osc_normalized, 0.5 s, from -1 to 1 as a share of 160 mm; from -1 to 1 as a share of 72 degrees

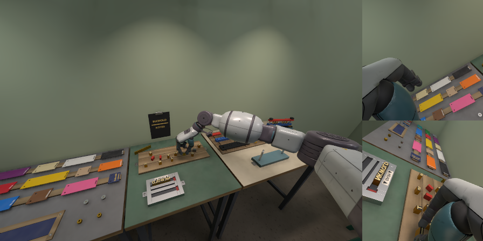R 725 -245 70, 0 3 -100, 33 94 3, 4, tips 21 40 153, 24 74 155, 9 54 88. L 561 378 478, 0 0 -100, -100 0 0, 119, tips 22 14 152, 30 -130 154, 6 -130 154. Camera 212 -32 597, 82 -31 -48, -35 -94 0

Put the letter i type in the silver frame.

[-0.269, 0.265, 0.032, -0.038, 0.016, -0.414, 1.00, 0.000, 0.000, 0.000, 0.000, 0.000, 0.000, 0.000, 0.000, 0.000, 0.000, 0.000, 0.000, 0.000, 0.000, 0.000, -1.00, 0.000, 0.000, 0.000, 0.000, 0.000, 0.000, 0.000, 0.000, 0.000]
